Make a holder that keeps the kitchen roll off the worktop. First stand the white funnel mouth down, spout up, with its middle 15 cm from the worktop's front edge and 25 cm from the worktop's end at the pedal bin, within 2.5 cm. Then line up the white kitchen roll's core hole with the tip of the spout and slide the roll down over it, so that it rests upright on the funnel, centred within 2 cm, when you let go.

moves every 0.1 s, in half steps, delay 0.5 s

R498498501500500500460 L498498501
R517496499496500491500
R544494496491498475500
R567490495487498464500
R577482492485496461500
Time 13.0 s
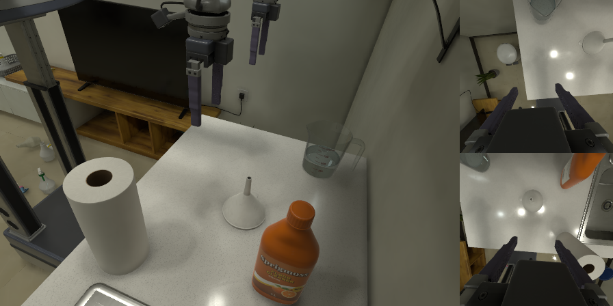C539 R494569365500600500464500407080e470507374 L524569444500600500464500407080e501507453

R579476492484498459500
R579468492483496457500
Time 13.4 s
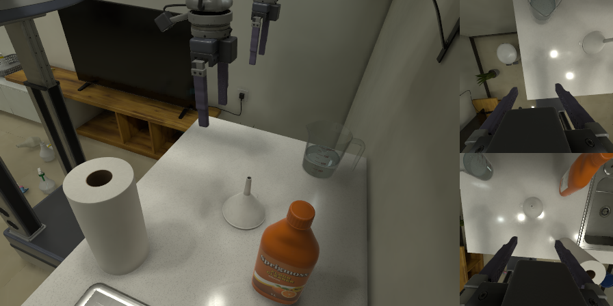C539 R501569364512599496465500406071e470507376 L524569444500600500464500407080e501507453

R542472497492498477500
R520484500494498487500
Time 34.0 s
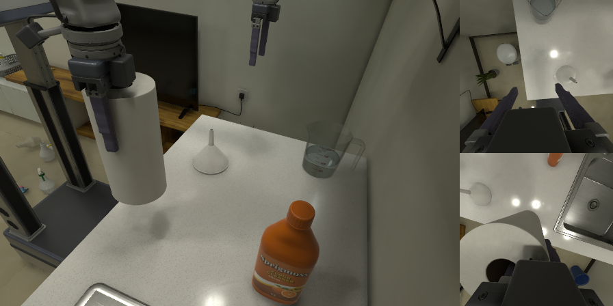C539 R461570342500600499488499401033e438507353 L524570444500600500464500407080e501507453

R556498609
R556496609
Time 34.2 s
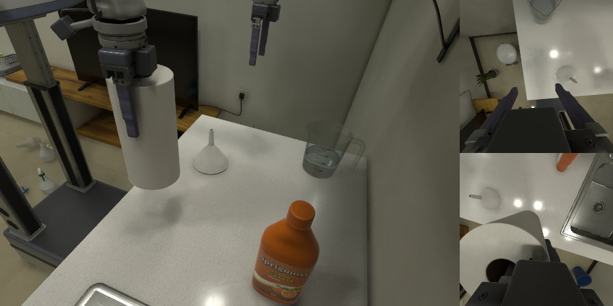C539 R467570354500600500488500401033e445507366 L524570444500600500464500407080e501507453

R556496609
R556498609
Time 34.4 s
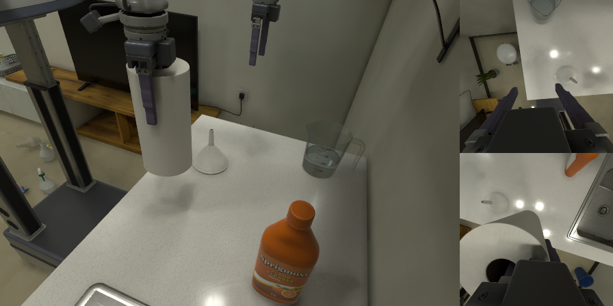C539 R472570362500600500488500401033e448507370 L524570444500600500464500407080e501507453

R554498603
R540496576
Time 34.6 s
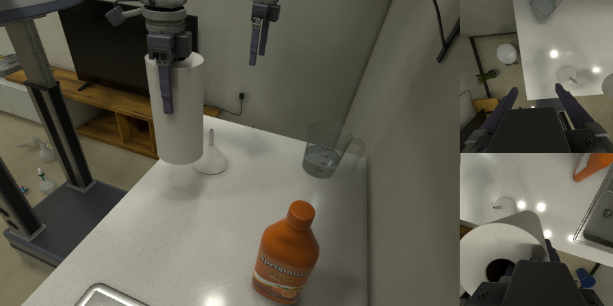C539 R479570375500600500488500401033e455507383 L525570444500600500464500407080e501507453

R523496547
R509496520
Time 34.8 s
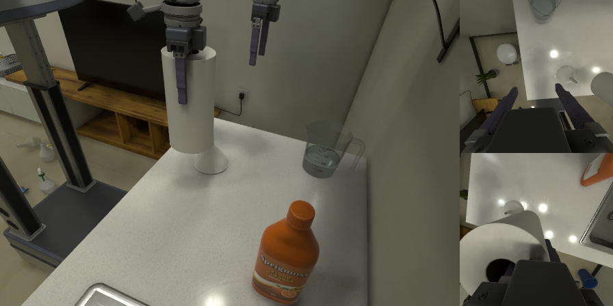C539 R483570383500600500488500401033e457507388 L524570444500600500464500407080e501507453

hold
hold
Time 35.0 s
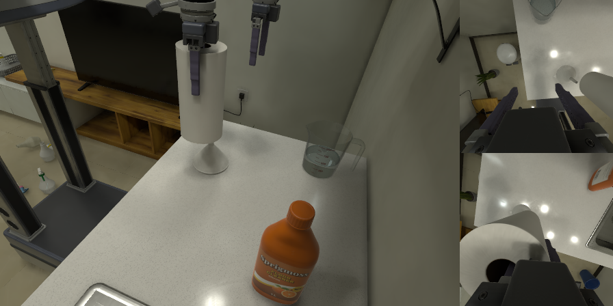C539 R490570395500600500488500401033e465507401 L525570444500600500464500407080e501507453

hold
R497502499 L498502501
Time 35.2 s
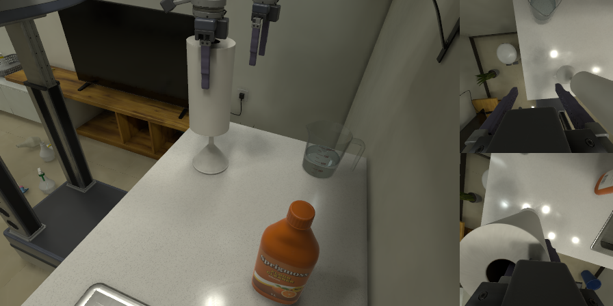C539 R493570401500600500487500401033e468507405 L525570444500600500464500407080e501507453

R497512499e498516501 L498514501e498516501
R497530499e498532501 L498532501e498532501
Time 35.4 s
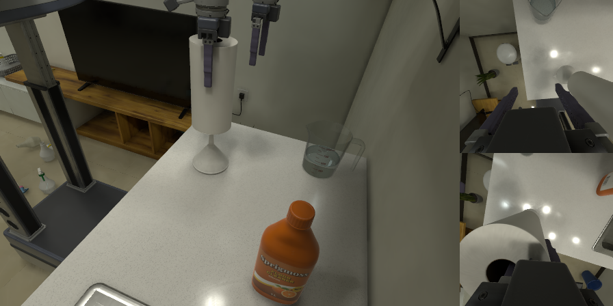C539 R493570401500600500488500401033e468507406 L525570444500600500464500407080e501507453

R498548501e498546501 L498548501e498546501
R498560501e498552501 L498562501e498552501
R498562501e498552501 L497562499e498552501
R498560501e498550501 L496562500e498550501
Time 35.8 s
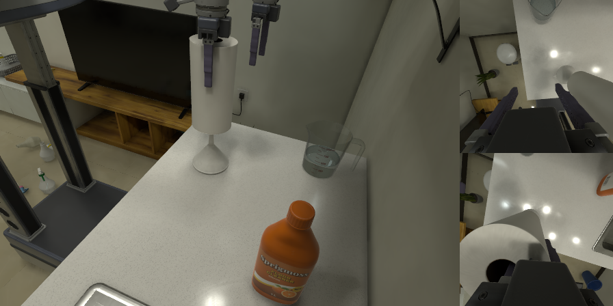C539 R493570401500600500488500401033e468508406 L525570444500600500464500407080e501508453

R498560501e498550501 L496560500e498550501
R498556501e498550501 L498558501e500550500
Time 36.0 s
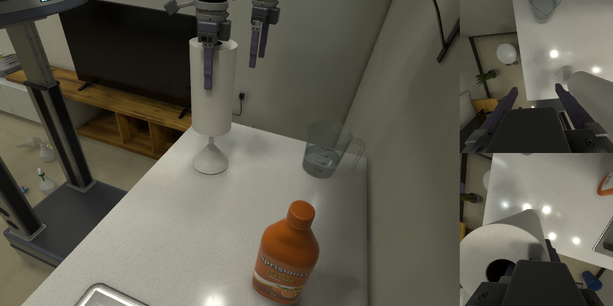C539 R493574401500600500488500401033e468512406 L525574444500600500464500407080e501512453

R498546501e498550501 L498548501e500550500
R498530501e498532501 L498530501e500532500
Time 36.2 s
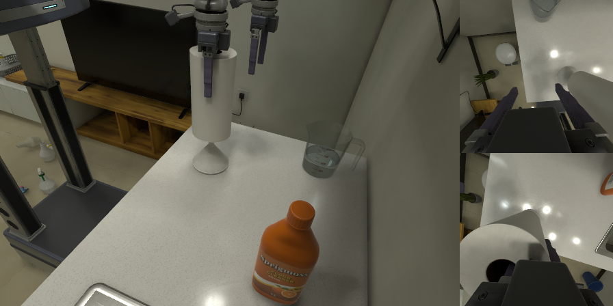C539 R493579401500600500488500401033e468517406 L525579444500600500464500407080e501517453

L498510501
R496496500
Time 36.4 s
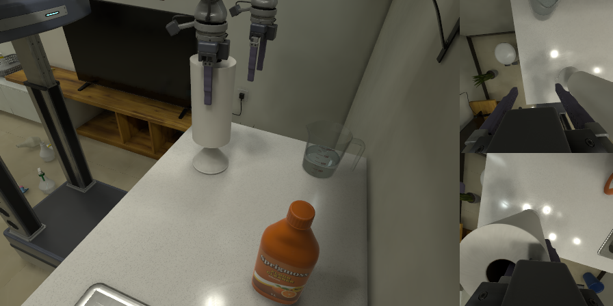C539 R493584401500600500488500401033e468522406 L524584444500600500464500407080e501522453

hold
hold
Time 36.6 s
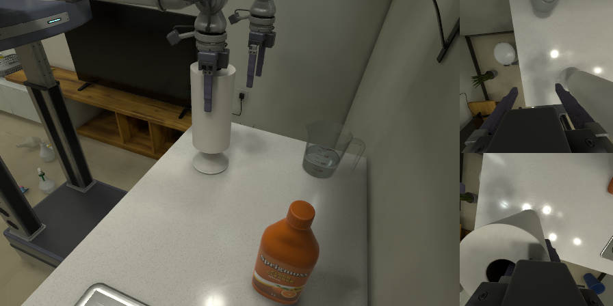C539 R493589401500600500488500401033e468527406 L524589444500600500464500407080e501527453

hold
R498498501500500500511
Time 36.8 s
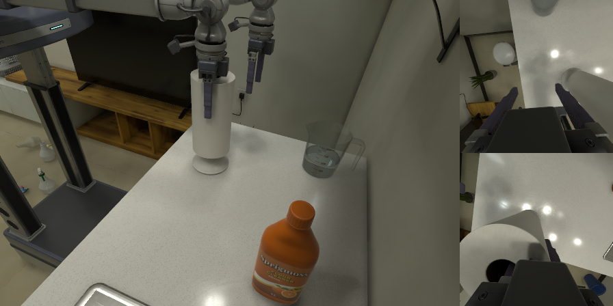C539 R493592401500600500488500401033e468529406 L524592444500600500464500407080e501529453

hold
hold
hold
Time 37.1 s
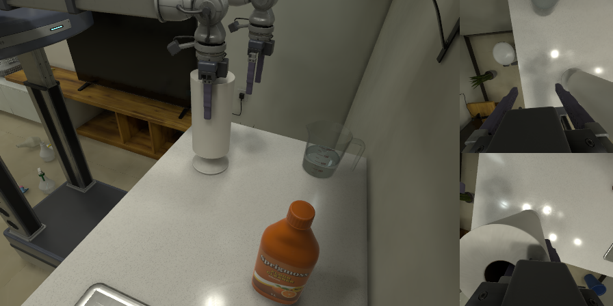C539 R493592401500600500488500401033e468529406 L524592444500600500464500407080e501529453

hold
hold
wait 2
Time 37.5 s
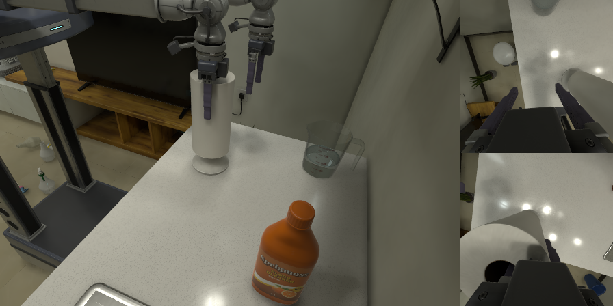C539 R493592401500600500488500401036e468529406 L524592444500600500464500407080e501529453

R498494501 L498494501
R498484501e498488501 L498484501e500488500
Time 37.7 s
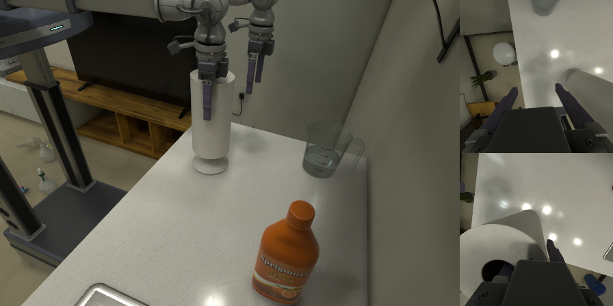C539 R493592402500600500488500401044e468529406 L524592444500600500464500407080e501529453

R498468501e498470501 L498468501e500470500
R498450501e500458500 L497450499e500458500
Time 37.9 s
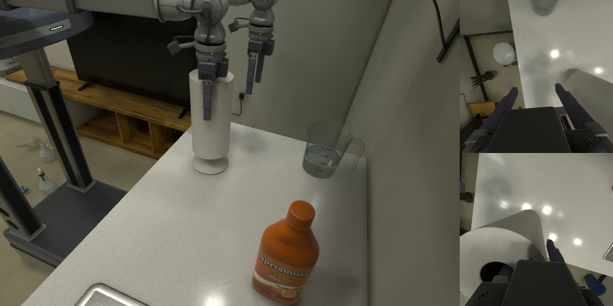C539 R493592401500600500488500401044e468529406 L524592444500600500464500407080e501529453

R497436499e498450501 L497436499e500450500
R497434499e498448501 L497434499e500448500
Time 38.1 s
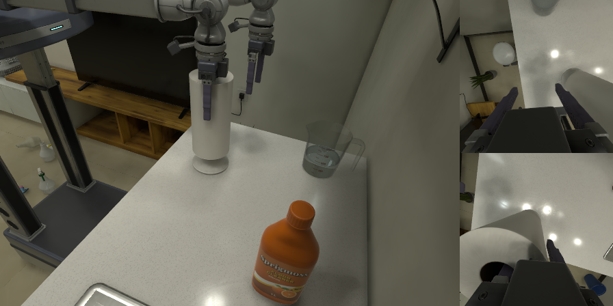C539 R493592401500600500488500401044e468529406 L524592444500600500464500407080e501529453

R497434499e498450501 L498434501e500450500
R500434500e498450501 L498434501e500450500
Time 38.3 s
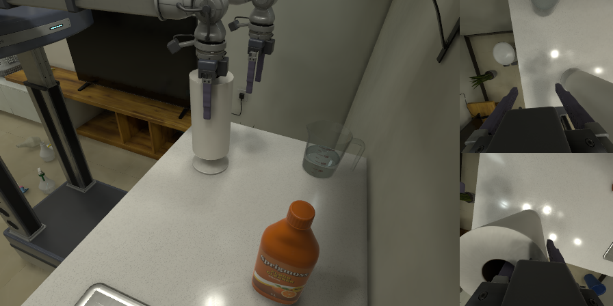C539 R493590402500600500488500401044e468527406 L524590444500600500464500407080e501527453

R498436501e498450501 L498436501e500450500
R498444501e498450501 L498444501e500450500
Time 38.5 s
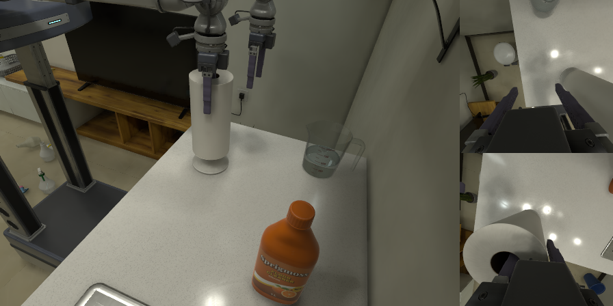C539 R493584402500600500488500401044e468522406 L524585444500600500464500407080e501522453

R498462501e498464501 L498460501e500464500
hold
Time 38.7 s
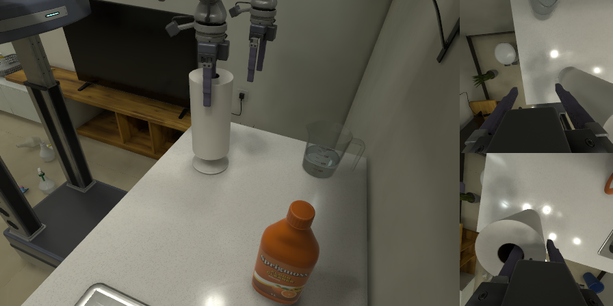C539 R493579401500600500488500401044e468517406 L524579444500600500464500407080e501517453

hold
R498500501498500496500
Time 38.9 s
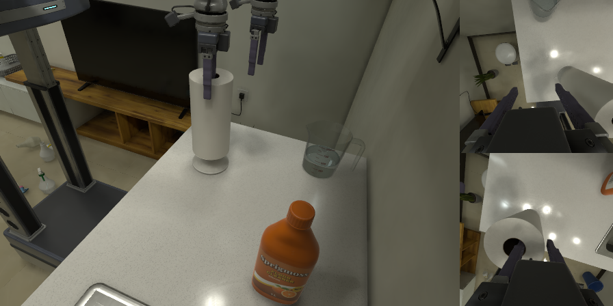C539 R493576401500600500488500401044e468514406 L524576444500600500464500407080e501514453

R498498501498500486500
R496494500497500473500
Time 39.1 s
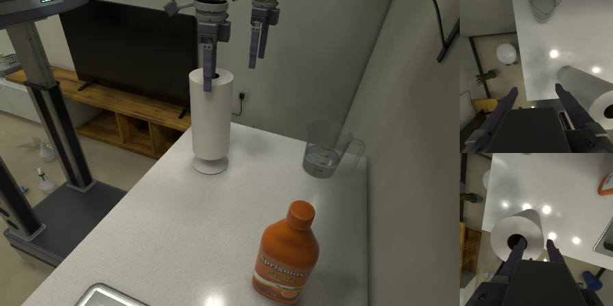C539 R493571401500600500488500401044e468509406 L524571444500600500464500407080e501509453

R496488500497500462500
R494480501494500457500
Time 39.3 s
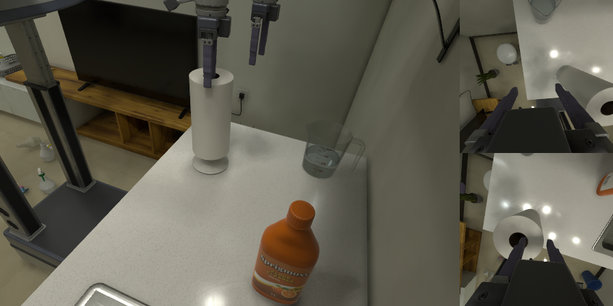C539 R493570401500600500488500401044e468507406 L524570444500600500464500407080e501507453

R475474502494500457500
R449470507493500459536
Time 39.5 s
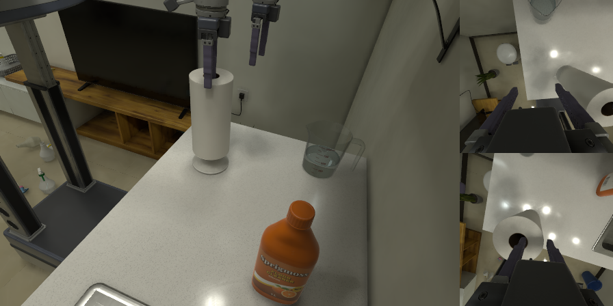C539 R493570401501600500488500401044e468507406 L525570444500600500464500407080e501507453

R417470510496500465500
R397472514496500471500
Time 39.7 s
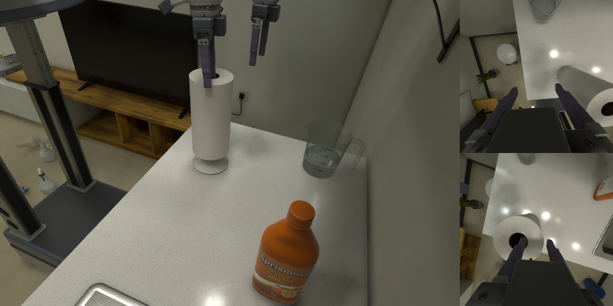C539 R493570401511599499488500401044e463507406 L524570444500600500464500407080e501507453

R396476513497500477500
R413482512497500484500
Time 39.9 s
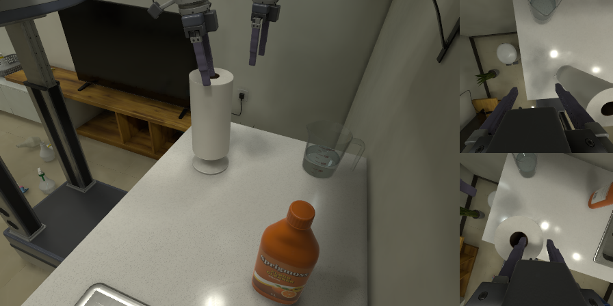C539 R492567402528596497488500401044e449507408 L524570444500600500464500407080e501507453

R448488505
R477494503 L500498500
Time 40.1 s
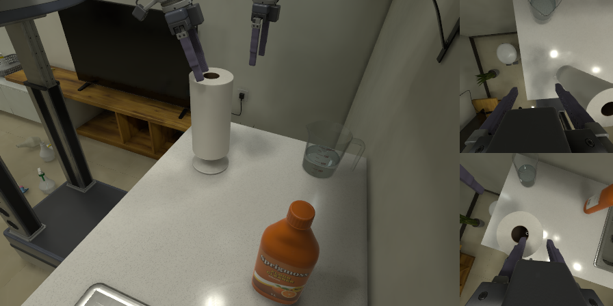C539 R485565402540592495488500401044e435507410 L524570444500600500464500407080e501507453

hold
hold
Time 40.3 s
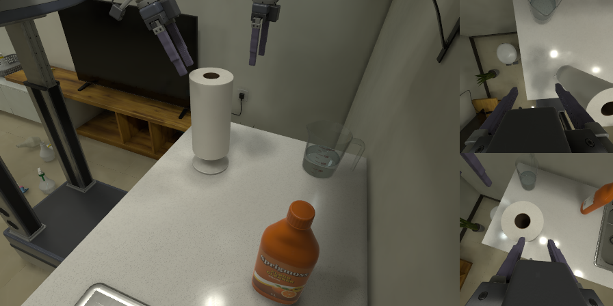C539 R477563403545589494488500401053e427507411 L524570444500600500464500407080e501507453

hold
hold
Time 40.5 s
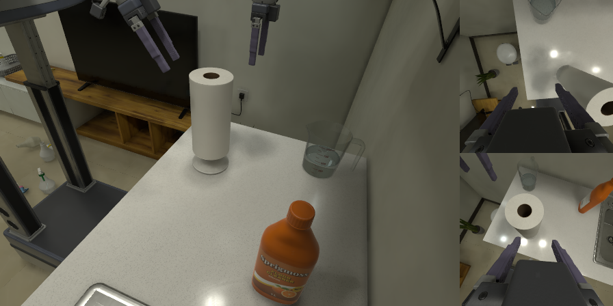C539 R468561405550586493488500401075e412507413 L524570444500600500464500407080e501507453

hold
hold
